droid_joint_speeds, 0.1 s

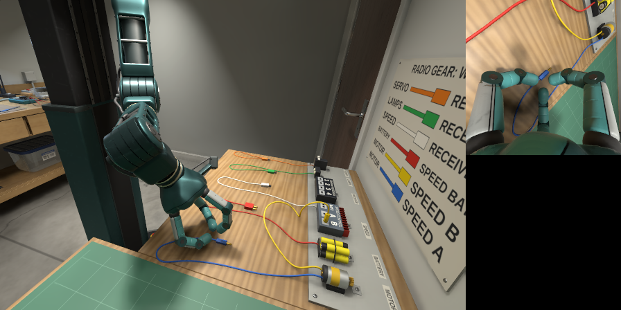R joints 62 20 72 32 -111 1, 390 -320 21, 60 -8 -80, 28 -91 30, 20, tips 0 -18 136, 16 9 136, -16 9 136. Torso joints 776. Base. Camera 457 -636 353, -12 90 -42, 99 15 5

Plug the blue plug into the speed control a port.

[-0.21, 0.25, -0.54, -0.16, 0.26, 0.14, 0.86, 0.000, 0.000, 0.000, 0.000, 0.000, 0.000, 0.000, 0.000, 0.000, 0.000, 0.000, 0.000, 0.00]
